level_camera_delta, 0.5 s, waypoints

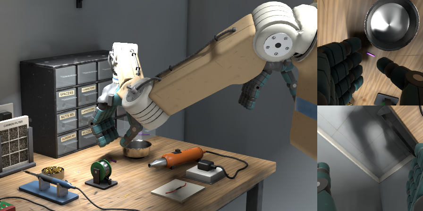R 396 386 1766, 0 100 0, -99 0 -16, 156, tips 0 -96 181, 43 93 184, 14 93 184, -14 93 184, -43 93 184. L -123 479 1588, -10 99 5, 92 11 -37, 28, tips 0 27 179, 43 -27 183, 14 -27 183, -14 -27 183, -43 -27 183. Camera 556, 0 23 97, 100 -2 0

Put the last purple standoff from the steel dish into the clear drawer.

R500500500 L487502491500518500502t500503501i500500500m500500500r500500500l500500500
